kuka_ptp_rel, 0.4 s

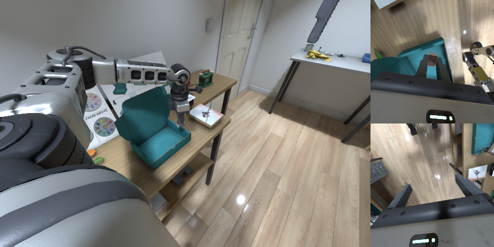R joints 147 -4 -121 60 -26 98 -129, 404 29 474, 0 0 -100, 0 100 0, 110. L joints 90 71 -102 95 -91 78 -7, 429 404 107, -1 0 -100, -51 -86 0, 21. Torso joints 430. Base. Head 44 41. Camera 102 58 511, 54 52 -66, 69 -72 0

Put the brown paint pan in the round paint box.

R: PTP_REL {A1 -0.21, A2 -0.12, A3 -0.06, A4 -0.32, A5 -0.05, A6 0.09, A7 -0.13}
L: PTP_REL {A1 -0.06, A2 -0.19, A3 -0.03, A4 -0.28, A5 0.07, A6 -0.03, A7 -0.10}
L: GRIP(0.0)
SET_base({forward -105.7, left 3.1, turn_left -3.82})
